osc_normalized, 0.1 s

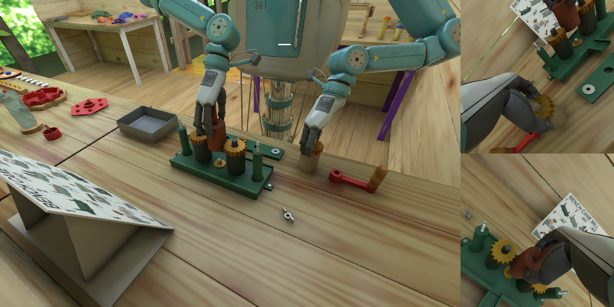R 504 3 161, 0 0 -100, 100 0 0, 46, tips 15 16 125, 22 77 125, 4 75 126. L 382 232 88, 0 0 -100, -99 11 0, 54, tips 15 -10 124, 20 -78 125, 4 -79 126. Base. Camera 905 312 484, -64 -42 -64, -51 86 -7

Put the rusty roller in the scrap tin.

[-0.001, 0.001, 0.082, 0.000, 0.000, 0.000, 0.36, 0.000, 0.000, 0.000, 0.000, 0.000, 0.000, 0.000, 0.000, 0.000, 0.001, 0.005, -0.029, 0.000, 0.000, 0.000, -0.40, 0.000, 0.027, 0.000, -0.001, -0.034, 0.000, 0.000, -0.029, 0.000, 0.000, 0.000, 0.000]
